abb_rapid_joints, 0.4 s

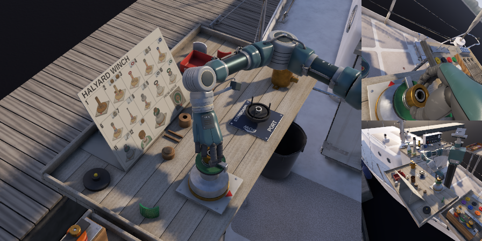R joints 93 41 -86 84 126 -80 -64, 532 -71 160, -1 1 -100, -28 96 2, 43, tips 15 15 124, 23 73 126, 6 73 126, -10 40 66, -22 39 59. Torso joints 660. Base. Camera 584 729 1094, 3 -70 -71, -100 -6 1
MoveAbsJ [93.4,40.6,-85.8,83.8,125.7,-79.5,-63.9], vmax, fine, tool0;
g_MoveTo 43.3;
Set_thumb [15.0,14.7,124.4];
Set_index [23.5,73.2,125.6];
Set_middle [6.3,72.8,125.6];
Set_ring [-9.7,40.4,65.9];
Set_little [-21.7,38.9,59.2];
Set_torso [659.5];
Set_base [0.0,0.0,0.0];

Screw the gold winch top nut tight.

MoveAbsJ [95.2,46.5,-88.0,94.0,117.6,-66.4,-40.3], vmax, fine, tool0;
g_MoveTo 25.0;
Set_thumb [16.6,37.4,120.3];
Set_index [22.9,61.5,123.3];
Set_middle [6.4,62.1,122.3];
Set_ring [-9.7,40.4,61.3];
Set_little [-20.1,39.0,55.1];
Set_base [0.1,0.1,0.0];
